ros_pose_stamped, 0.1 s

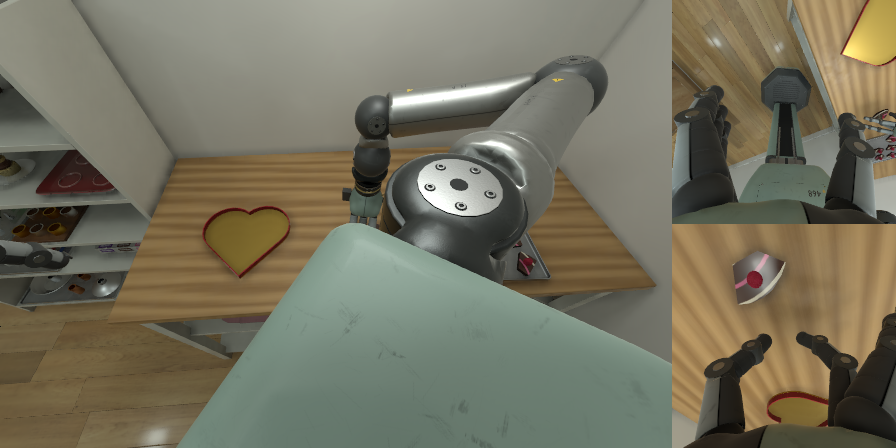R 225 -455 886, -2 1 -100, -34 94 2, 28, tips 0 -24 145, 23 102 129, 0 22 147, -23 102 129. L 406 46 1226, 0 0 -100, 0 -100 0, 126, tips 0 76 145, 23 -74 147, 0 -74 147, -23 -74 147. Base. Head -60 54. Camera 87 -68 1462, 29 -50 -81, -87 -50 0
right_pose: {position: {x: 0.2249, y: -0.4547, z: 0.8863}, orientation: {x: 0.172, y: -0.985, z: -0.007, w: 0.007}}
right_gripper: {position: 0.0281}
right_thumb: {thumb_x: 0.0000, thumb_y: -0.0237, thumb_z: 0.1448}
right_index: {index_x: 0.0230, index_y: 0.1023, index_z: 0.1292}
right_middle: {middle_x: 0.0000, middle_y: 0.0221, middle_z: 0.1467}
right_ring: {ring_x: -0.0230, ring_y: 0.1023, ring_z: 0.1292}
left_pose: {position: {x: 0.4064, y: 0.0463, z: 1.2260}, orientation: {x: -1.000, y: 0.000, z: 0.001, w: 0.002}}
left_gripper: {position: 0.1261}
left_thumb: {thumb_x: 0.0000, thumb_y: 0.0757, thumb_z: 0.1449}
left_index: {index_x: 0.0230, index_y: -0.0740, index_z: 0.1466}
left_middle: {middle_x: 0.0000, middle_y: -0.0740, middle_z: 0.1466}
left_ring: {ring_x: -0.0230, ring_y: -0.0740, ring_z: 0.1466}
base: {forward: 0.0000, left: 0.0000, turn_left: 0.000}
head: {pan: -1.050, tilt: 0.949}

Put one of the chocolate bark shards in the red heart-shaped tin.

right_pose: {position: {x: 0.2254, y: -0.4543, z: 0.8863}, orientation: {x: 0.173, y: -0.985, z: -0.006, w: 0.007}}
right_gripper: {position: 0.0278}
right_thumb: {thumb_x: 0.0000, thumb_y: -0.0243, thumb_z: 0.1446}
right_index: {index_x: 0.0230, index_y: 0.1021, index_z: 0.1292}
right_middle: {middle_x: 0.0000, middle_y: 0.0225, middle_z: 0.1467}
right_ring: {ring_x: -0.0230, ring_y: 0.1021, ring_z: 0.1292}
left_pose: {position: {x: 0.4070, y: 0.0472, z: 1.2257}, orientation: {x: -1.000, y: 0.000, z: 0.002, w: 0.000}}
base: {forward: -0.0260, left: -0.0319, turn_left: 0.000}
head: {pan: -1.047, tilt: 0.949}
